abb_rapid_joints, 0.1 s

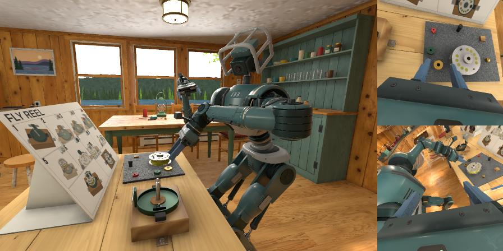R joints 44 44 6 128 -54 93 2, 290 -157 287, -4 90 -43, 97 -7 -23, 110. L joints 86 64 -90 134 -131 73 71, 456 212 71, 64 -6 -77, -9 -100 1, 47. Torso joints 275. Base. Camera 547 861 305, -23 -96 -18, -97 23 1
T_ROB_R: MoveAbsJ [43.9,43.9,5.8,128.5,-54.2,93.1,1.6], vmax, fine, tool0;
T_ROB_R: g_MoveTo 110.0;
T_ROB_L: MoveAbsJ [85.9,64.2,-89.8,134.2,-130.8,73.0,71.3], vmax, fine, tool0;
T_ROB_L: g_MoveTo 47.4;
Set_torso [274.7];
Set_base [0.0,0.0,0.0];

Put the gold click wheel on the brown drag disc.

T_ROB_L: MoveAbsJ [85.9,70.0,-89.4,132.6,-123.9,61.6,53.5], vmax, fine, tool0;
Set_base [-0.1,0.0,0.0];
